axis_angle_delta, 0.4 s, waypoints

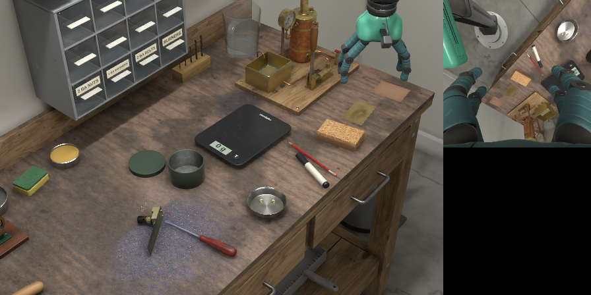R 149 370 320, 1 0 -100, 3 100 0, 113, tips 18 -64 147, 18 64 147, -18 64 147, -18 -64 147. Camera -1072 755 1153, 77 -3 -64, -6 -100 -3

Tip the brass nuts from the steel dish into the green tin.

position: -2.6 8.1 -4.2; rotation: -0.05 -0.26 -0.96 13.0; gripper: 10.8; thumb: 0.0 0.1 0.0; index: 0.0 -0.3 -0.1; middle: 0.0 -0.3 -0.1; ring: 0.0 0.3 -0.1
